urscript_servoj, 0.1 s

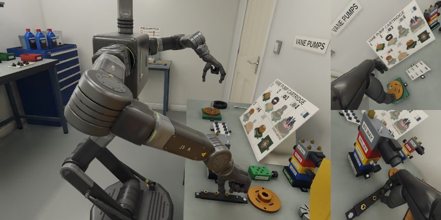R joints 96 79 -126 104 89 -23 -10, 421 -377 35, 0 0 -100, 86 52 0, 9, tips 15 30 124, 15 64 125, 6 44 74, -10 40 66, -21 39 60. L joints 94 58 -81 132 62 -86 73, 413 189 247, 0 0 -100, -100 2 0, 72, tips 15 -3 125, 23 -90 126, 6 -91 126, -10 -40 66, -22 -39 59. Torso joints 313. Base. Camera 245 -865 530, -7 91 -41, 99 9 4
servoj([1.6731, 1.3725, -2.1930, 1.8087, 1.5601, -0.3950, -0.1709]) # right
rq_move(231) # right
set_thumb([0.015, 0.030, 0.124]) # right
set_index([0.015, 0.064, 0.125]) # right
set_middle([0.006, 0.044, 0.074]) # right
set_ring([-0.010, 0.040, 0.066]) # right
set_little([-0.021, 0.039, 0.060]) # right
servoj([1.6333, 1.0116, -1.4210, 2.3019, 1.0844, -1.4954, 1.2688]) # left
rq_move(62) # left
set_thumb([0.015, -0.003, 0.125]) # left
set_index([0.023, -0.090, 0.126]) # left
set_middle([0.006, -0.091, 0.126]) # left
set_ring([-0.010, -0.040, 0.066]) # left
set_little([-0.022, -0.039, 0.059]) # left
set_torso([0.313])
set_base([0.000, 0.000, 0.0000])

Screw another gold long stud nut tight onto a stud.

servoj([1.6501, 1.3591, -2.1993, 1.7985, 1.5330, -0.3644, -0.1407]) # right
set_thumb([0.015, 0.029, 0.124]) # right
set_middle([0.007, 0.044, 0.074]) # right
set_thumb([0.015, -0.002, 0.125]) # left
set_index([0.023, -0.091, 0.126]) # left
set_little([-0.021, -0.039, 0.059]) # left
